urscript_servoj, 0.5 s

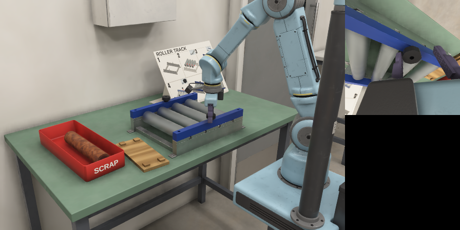R joints -24 13 -12 127 -9 46 137, 416 81 110, 0 -1 -100, -65 76 -1, 60. Torso joints 479. Base. Camera -399 951 589, 71 -59 -38, -64 -77 -1
servoj([-0.4125, 0.2327, -0.2099, 2.2211, -0.1553, 0.8073, 2.3955])
rq_move(44)
set_torso([0.479])
set_base([0.000, 0.000, 0.0000])

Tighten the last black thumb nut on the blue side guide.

servoj([-0.4161, 0.1932, -0.2170, 2.1838, -0.1952, 0.8969, 2.3784])
set_base([0.000, 0.000, 0.0005])
